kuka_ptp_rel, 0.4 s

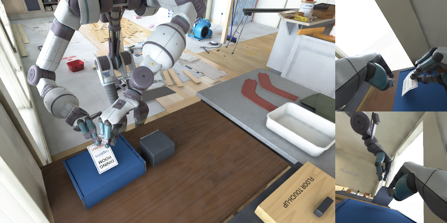R joints 7 37 -3 106 -106 -24 149, 685 -416 151, 94 4 -33, 34 -17 93, 0, tips 22 51 152, 25 66 155, 9 56 79. L joints 115 -4 -122 72 56 -8 55, 758 -383 201, 16 -30 -94, -43 83 -34, 0, tips 22 -46 153, 25 -70 155, 8 -54 93. Torso joints 508. Base. Camera 1277 -516 736, -64 47 -61, 58 82 3

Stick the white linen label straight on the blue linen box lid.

R: PTP_REL {A1 0.06, A2 0.20, A3 -0.42, A4 -0.35, A5 -0.40, A6 -0.71, A7 1.01}
R: GRIP(0.5)
L: PTP_REL {A1 0.21, A2 -0.69, A3 -0.24, A4 -0.44, A5 0.70, A6 -1.08, A7 0.40}
